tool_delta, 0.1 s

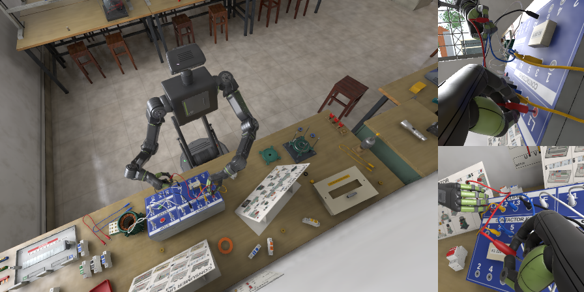R -307 1046 416, 77 50 39, 47 -5 -88, 0, tips 18 36 106, 19 56 107, 7 45 62, -10 43 56, -22 42 51. L -78 1056 336, -21 61 -77, 98 9 -20, 0, tips 14 -41 123, 21 -60 126, 4 -51 124, -13 -50 122, -27 -52 109. Base. Camera 2018, -4 86 51, 100 4 0

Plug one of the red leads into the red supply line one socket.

R500500500t501511494i502491495m500500500r500500500l501499500 L501501501500500500500t503485493i499514495m500502500r500500500l500500500 B500500500
